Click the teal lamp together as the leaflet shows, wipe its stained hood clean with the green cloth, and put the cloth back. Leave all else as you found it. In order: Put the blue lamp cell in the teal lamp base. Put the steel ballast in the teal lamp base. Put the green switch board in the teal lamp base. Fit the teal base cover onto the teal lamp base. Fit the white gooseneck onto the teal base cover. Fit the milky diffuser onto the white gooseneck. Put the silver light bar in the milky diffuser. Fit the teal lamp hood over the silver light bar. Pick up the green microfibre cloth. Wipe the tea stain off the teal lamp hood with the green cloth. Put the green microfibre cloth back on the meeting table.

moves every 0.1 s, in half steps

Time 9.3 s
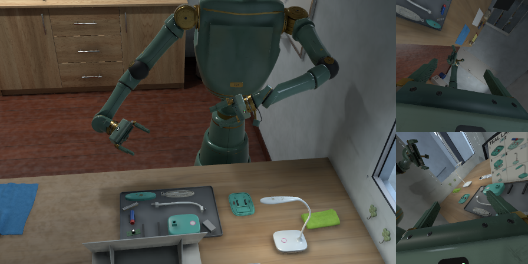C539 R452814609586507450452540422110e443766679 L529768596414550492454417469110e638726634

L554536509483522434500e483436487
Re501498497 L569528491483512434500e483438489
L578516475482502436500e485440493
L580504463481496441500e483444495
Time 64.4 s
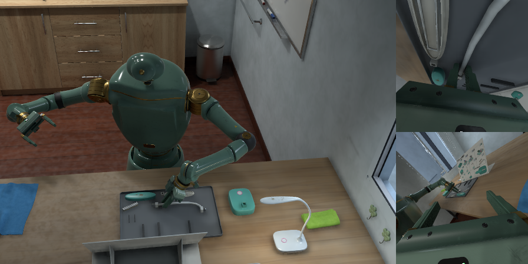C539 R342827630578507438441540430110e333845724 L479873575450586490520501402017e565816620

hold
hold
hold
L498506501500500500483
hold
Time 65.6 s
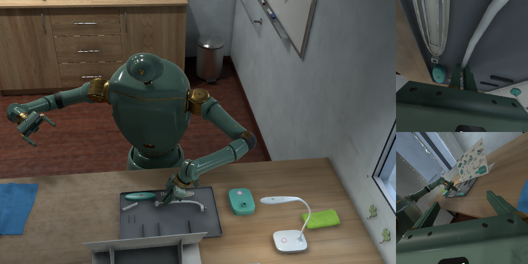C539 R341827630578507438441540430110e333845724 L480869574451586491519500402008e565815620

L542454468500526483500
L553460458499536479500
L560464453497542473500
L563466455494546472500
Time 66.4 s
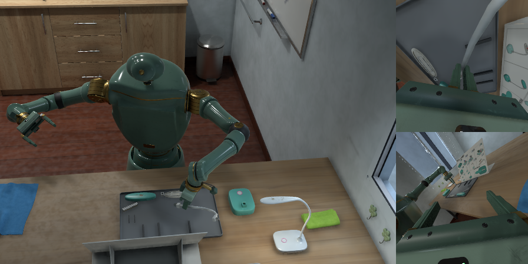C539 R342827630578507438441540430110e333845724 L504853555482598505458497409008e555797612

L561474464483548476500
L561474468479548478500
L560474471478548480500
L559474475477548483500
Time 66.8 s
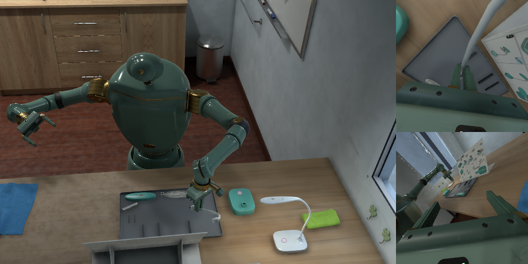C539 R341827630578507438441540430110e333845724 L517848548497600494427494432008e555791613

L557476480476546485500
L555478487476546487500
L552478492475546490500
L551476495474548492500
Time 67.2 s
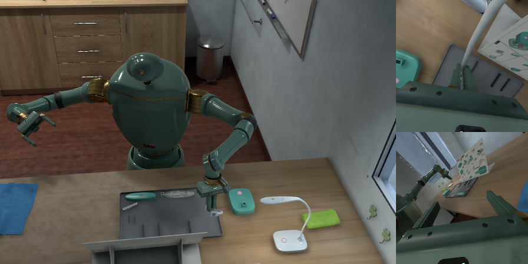C539 R341827630578507438441540430110e333845724 L529843544501597476407492464008e564790620

L549478502473548495500
L548480509473546497500
L549482513474546499500
L546482518475546502500
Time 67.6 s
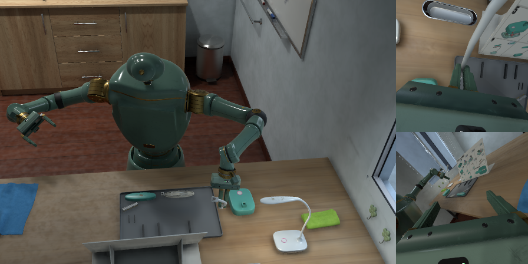C539 R342827630578507438441540430110e333845724 L540839546491590458400491502008e576794633

L544484523474548505500
L543486527475548507500
L544488533477548508500
L543490538478548510500
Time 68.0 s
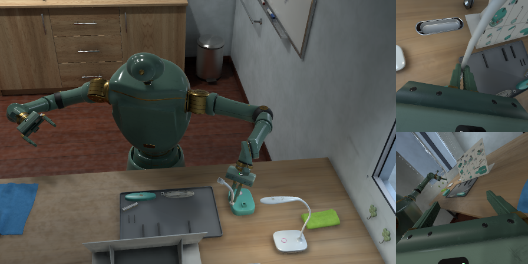C539 R342827630578507438441540430110e333845724 L550836551469580449409490540008e586801648

L542492542479548512500
L541496545480548516500
L539500550483550517500
L538508553485550518500
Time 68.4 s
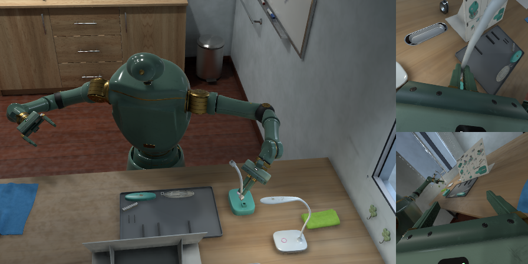C539 R342827630578507438441540430110e333845724 L559835561442566453431490572008e589805658

L538514554485548518500
L536526553488546519500
L532536550491544518500
L521546535495532515500
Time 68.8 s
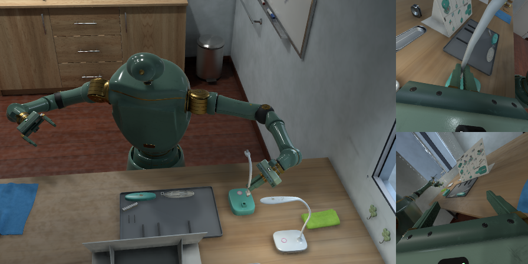C539 R342827630578507438441540430110e333845724 L567840573420552470460492591008e589806657

L511548519499518509500
L503532509
L499510504500502500500
hold
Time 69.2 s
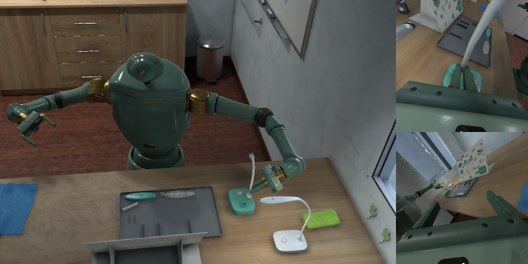C539 R342827630578507438441540430110e333845724 L569846575416548476468491594008e588807654

hold
hold
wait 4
L488504489
L478510480502500499500
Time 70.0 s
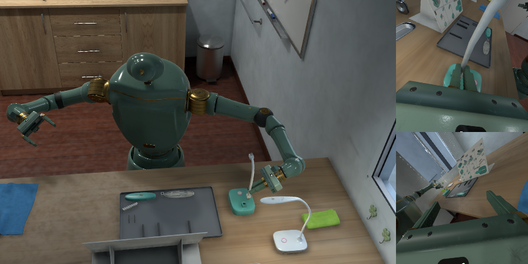C539 R342827630578507438441540430110e333845724 L568847574416548476468491594008e587807653

L479512482
L485512488499500498500
L494514494
L499518498
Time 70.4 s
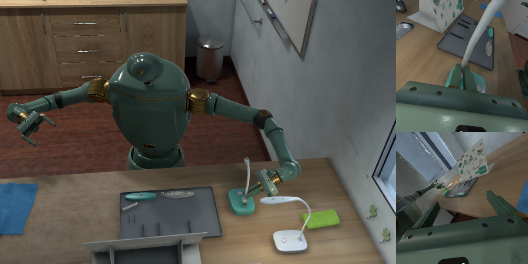C539 R342827630578507438441540430110e333845724 L564850571416549476468491594008e586808650

L501520502
L499516503
L499508503
hold
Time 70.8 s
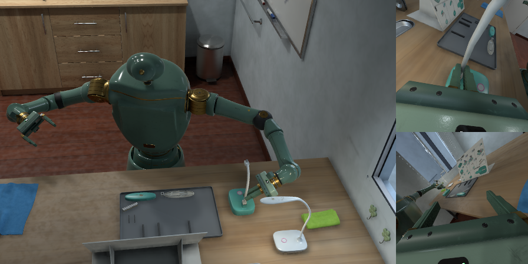C539 R342827630578507438441540430110e333845724 L565853571416549476468492594008e586808650

hold
L499508503
L499512503
L499516503
L498518501
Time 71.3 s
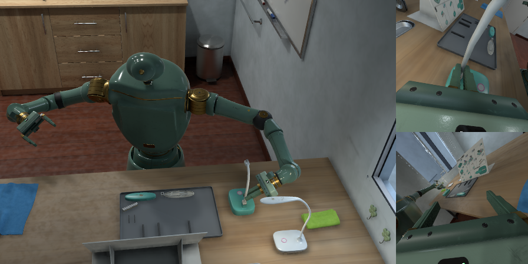C539 R341827630578507438441540430110e333845724 L565853571416548475468492594008e586809650

hold
L499514503
L499506503
L499498503
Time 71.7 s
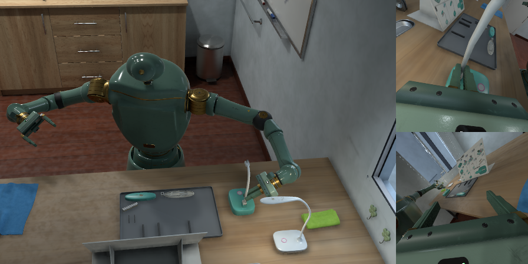C539 R341827630578507438441540430110e333845724 L565853571416548476468492594008e586809649

L499496503
hold
hold
L499498503500500500513
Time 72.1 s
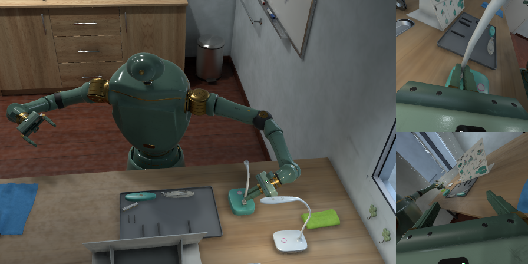C539 R342827630578507438441540430110e333845724 L565853571416549476468491594008e586808650

hold
hold
hold
hold
hold
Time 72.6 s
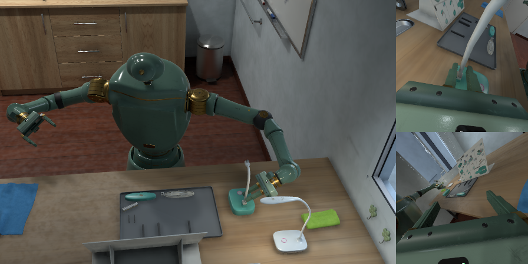C539 R342827630578507438441540430110e333845724 L564853571416549476468491594021e586808650

L524486507
L538474518
L515474542491498505500
L478478563482494510500
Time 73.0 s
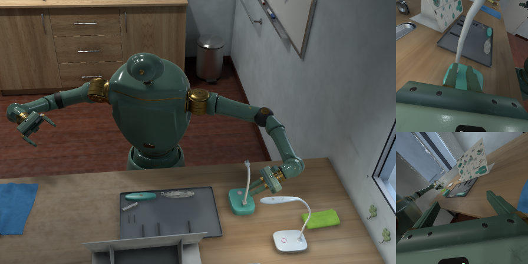C539 R342827630578507438441540430110e333845724 L568848578416546473467495594021e588808655

L447482572483494512500
L425484571487496511500
L414486564492498507500e505504592
L410484559496498506500
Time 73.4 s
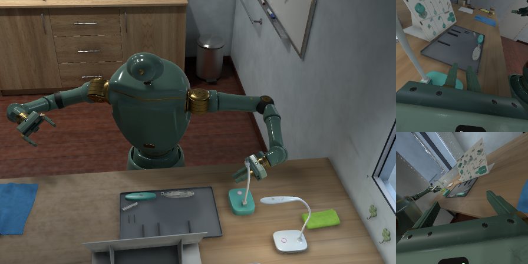C539 R342827630578507438441540430110e333845724 L551845592414538466463501593021e591807678

L405482555
L400482548501502502500
L399482538504506499500
L396482530507508495500
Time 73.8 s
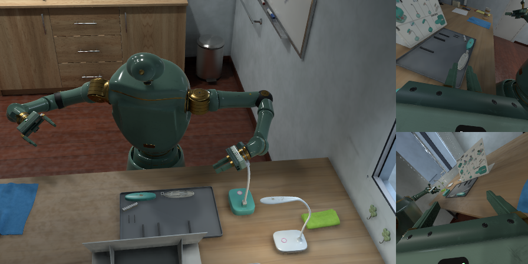C539 R342827630578507438441540430110e333845724 L529841602413539468465499594021e591806688

L393482523510510492500
L392480512512512492500
L392482500511512490500
L393484491509514488500
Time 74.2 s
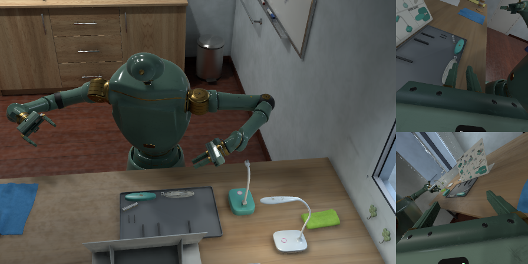C539 R342827630578507438441540430110e333845724 L506838603415548480474494596021e591804677

L394484482509514488500
L396484475510514486500
L400486467507516485500e459504358
L401490460505516485500e442494359
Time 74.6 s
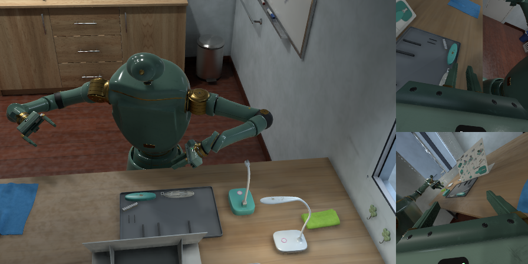C539 R342827630578507438441540430110e333845724 L484835597419559494485490598021e586806649

L404494455505516483500
L405498453504516482500
L408500450500516481500
L409504447497516480500
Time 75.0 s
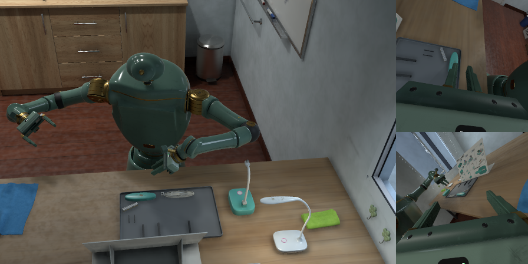C539 R342827630578507438441540430110e333845724 L464835586428570505497489599021e568803622

L411512446495518479500
L414524448492518477500
L420538454487518475500
L432552464484518474500
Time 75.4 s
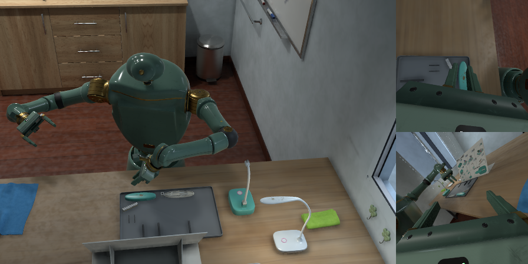C539 R341827630578507438441540430110e333845724 L446842575443582510510495599021e542799605

L455556480487512481500e426490475
L478554491492506488500e462504488
L495534498e485508495
hold
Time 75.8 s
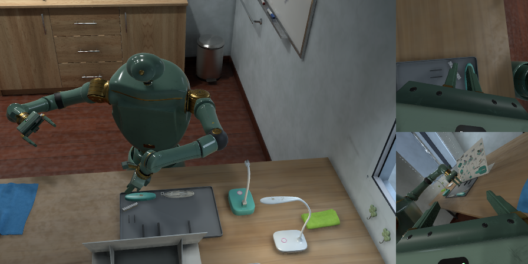C539 R341827630578507438441540430110e333845724 L441851573450586508514499599021e532799602

hold
hold
B500500501
B496499510
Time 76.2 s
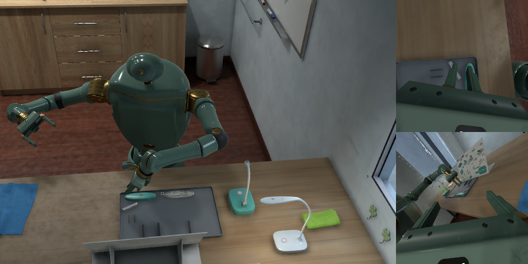C539 R342827629578507438441540430110e333845724 L442851573450586508514499599021e532799602

B489498526
B482498543
B477497554
B475496559
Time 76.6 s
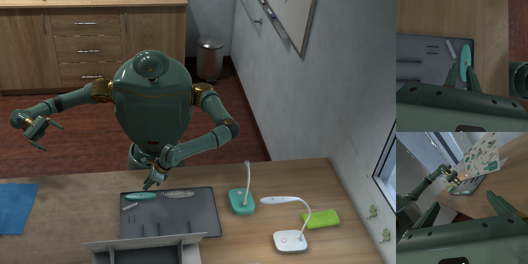C539 R355827623586507450451540423110e333845716 L462851581450586501500499600021e545799619

B476496557
B479497549
B485498535
B493499517
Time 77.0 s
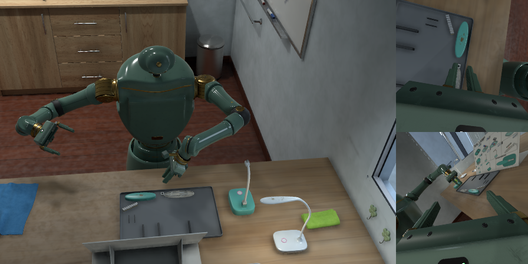C539 R368826619592507461462540417110e334845707 L479851591450586494487500599021e558799642

hold
hold
hold
hold
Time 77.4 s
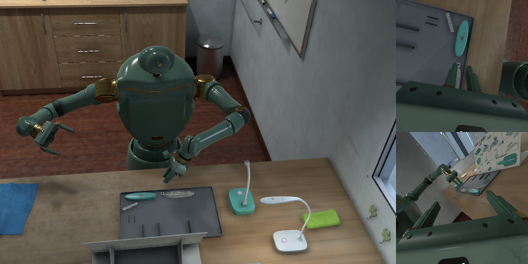C539 R368827618592507461462540417110e334845706 L479851591450586494487499599021e559799643

hold
L500520500
L502538499
L504546499
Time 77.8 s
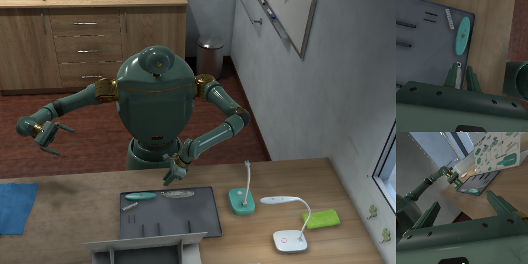C539 R368827618592507461462540417110e334845706 L480857591450586494487499599021e559801643

L501542497
L500526500
L500508500497498499500
hold
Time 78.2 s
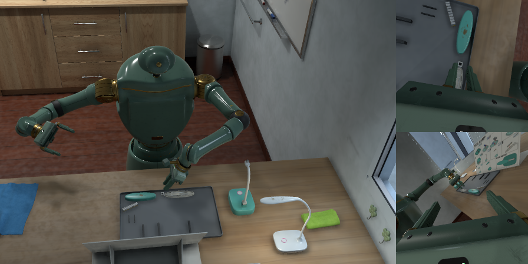C539 R368827618592507461462540417110e334845706 L480862591450587493486500599021e559805643

L501498502500500500500
hold
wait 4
L503498501
hold
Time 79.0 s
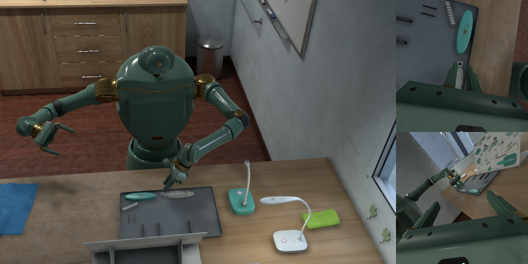C539 R368827618592507461462540417110e334845706 L480862591450587493486500599021e559805643

hold
hold
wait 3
L491516499
L483532495500502500500
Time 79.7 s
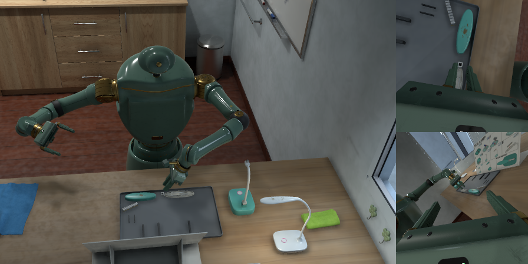C539 R368827618592507461462540417110e334845706 L479864590450587494487500599021e558805643

L483536495
L486532496
L491530499
L494526500
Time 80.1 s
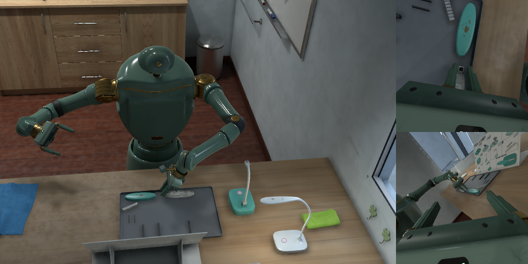C539 R368827618592507461462540417110e334845706 L476871590450587494487500599021e555810641

L498514501
L500504500
hold
hold
L501498502500500500479
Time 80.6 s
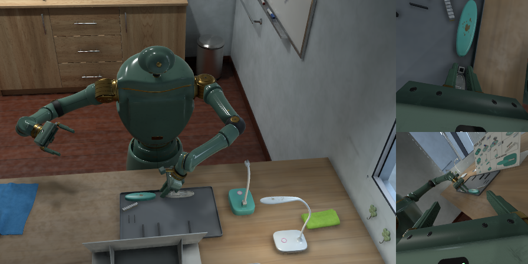C539 R368827618592507461462540417110e334845706 L476873589450587494487500599021e554811641

hold
hold
hold
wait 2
L503472501
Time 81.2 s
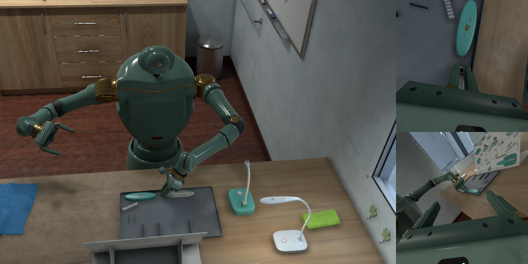C539 R368827618592507461462540417110e334845706 L476872590450587494487500599012e555811641

L510446503500498500500
L531432515500488500500
L553428524500476500500
L569430529501466502500
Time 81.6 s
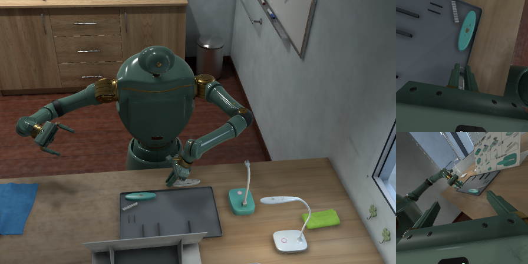C539 R368827618592507461462540417110e334845706 L484857593452586487474500597012e563803645

L576432529501462502500
L580434527502460499500
L583436526502458499500
L584438521502456499500e551460567
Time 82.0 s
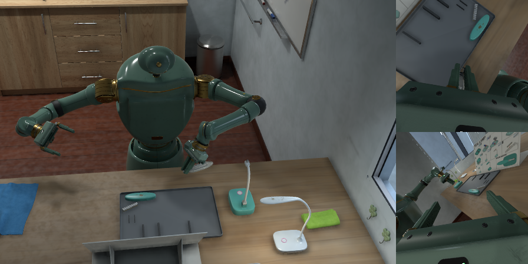C539 R368827618592507461462540417110e334845706 L502843598458586472445500584012e578795659

L586438516502454499500
L586438510502454499500
L587438506500454500500
L590438498500452500500
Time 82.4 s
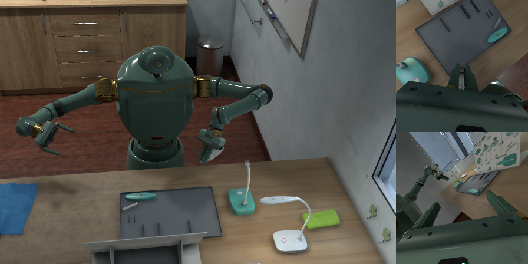C539 R368827618592507461462540417110e334845706 L521829600469586459420499559012e586789673

L591440493502452499500
L591440487502452499500
L591442481499452498500
L589442477499452498500
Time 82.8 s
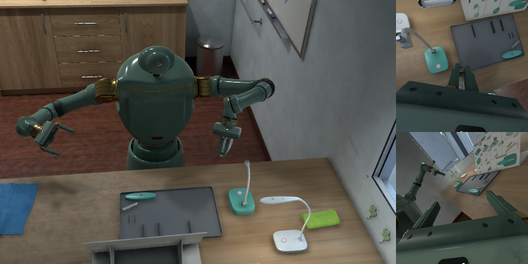C539 R368827618592507461462540417110e334845706 L541817597486586452404499527012e589785680

L590444473500452500500
L589446469500454500500e489470500
L585452470499456498500
L573460472499460498500
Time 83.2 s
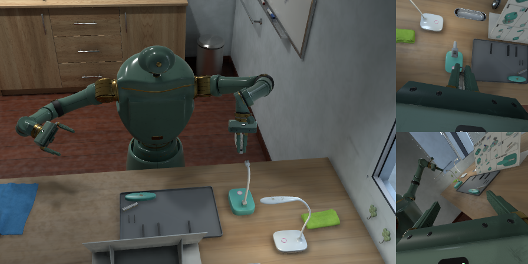C539 R368827618592507461462540417110e334845706 L560806590502587450400499494012e587779680

L556474478499468498500
L532488489501482497500
hold
L502498499500500500500
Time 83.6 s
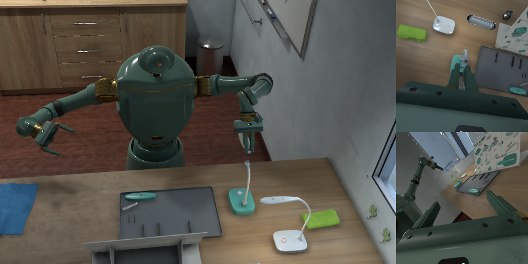C539 R368827618592507461462540417110e334845706 L565803588509587451402500483012e585777678

hold
hold
hold
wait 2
L496504489500498500500
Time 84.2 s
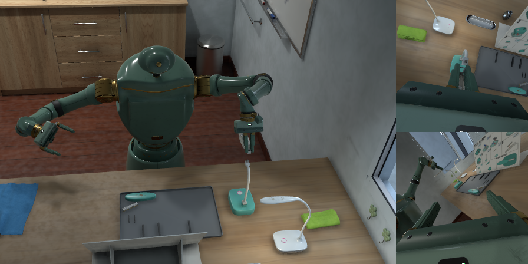C539 R368827618592507461462540417110e334845706 L565803587508587451402500483012e585777678

L493510475501498502500
L494514470503498501500
L496514476
L497512486
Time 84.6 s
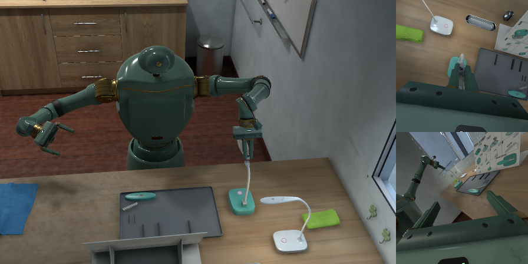C539 R368827618592507461462540417110e334845706 L564807581509587452402500481012e582777673

L499512496
L500514500
L501514502
L501508502501500502500
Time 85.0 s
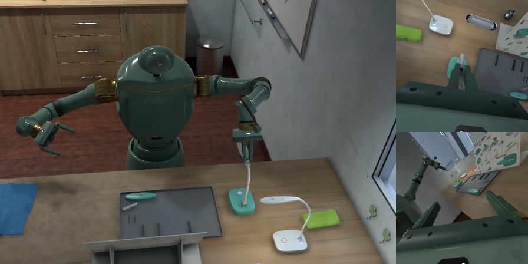C539 R368827618592507461462540417110e334845706 L564810581509587452402500481012e583779673

hold
hold
L501504502
L501510502
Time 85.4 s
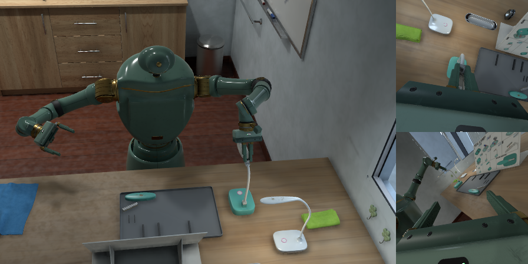C539 R368827618592507461462540417110e334845706 L564810581508587452402499481012e583779673

L499512503
L499516503
L500516500
hold
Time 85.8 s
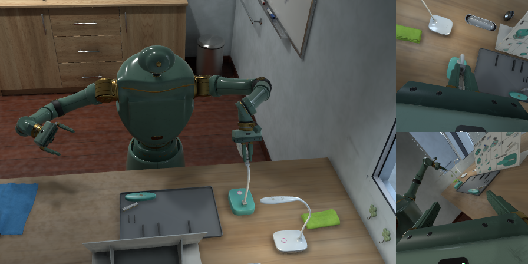C539 R368827618592507461462540417110e334845706 L564810581509587451402499481012e584780673

L500506500
L501496502
L501496502
hold
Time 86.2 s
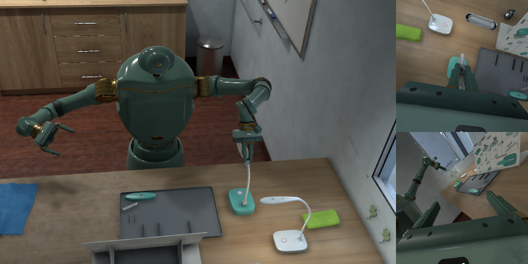C539 R368827618592507461462540417110e334845706 L564810581508588452402499481012e583779673

hold
hold
L500504500
L501510502
L499516503
